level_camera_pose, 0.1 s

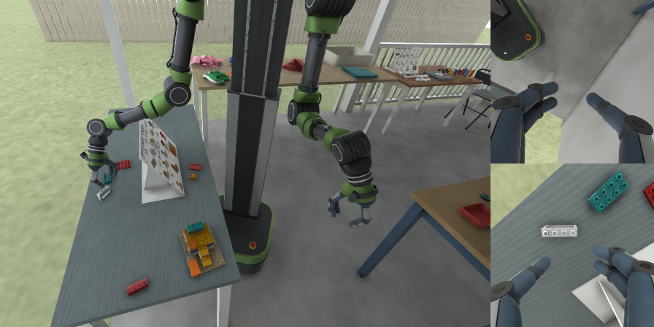R -556 777 754, 2 100 3, 24 -4 97, 56, tips 0 -37 145, 12 36 146, -12 35 146. L 349 566 443, 0 100 0, 67 0 -74, 38, tips 0 28 146, 12 -26 146, -12 -27 147. Base. Camera 879, 5 65 76, 100 -8 0
R361694438502600503524496597056t500500500i500500500m500500500 L587642361500600500567500426038t500500500i500500500m500500500 B500500500

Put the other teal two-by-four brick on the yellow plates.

R352698449501600501570498571055t500500499 L587642361500600500567500426037i500501500m500501500
